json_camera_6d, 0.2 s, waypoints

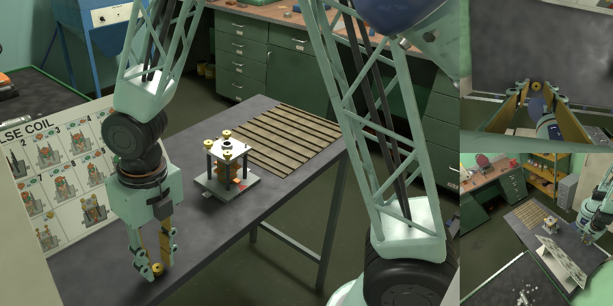R -158 237 837, 0 83 56, 69 -40 60, 42. Base. Camera 693, 0 -83 -55
{"arm": {"position": [-0.158, 0.237, 0.837], "rotation": [-0.726, -0.382, 0.572, 0.688, -0.404, 0.604], "gripper": 0.042}, "base": [0.000, 0.000, 0.000]}

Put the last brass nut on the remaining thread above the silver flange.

{"arm": {"position": [-0.159, 0.239, 0.838], "rotation": [-0.725, -0.384, 0.571, 0.689, -0.403, 0.603], "gripper": 0.042}, "base": [0.000, 0.000, 0.000]}
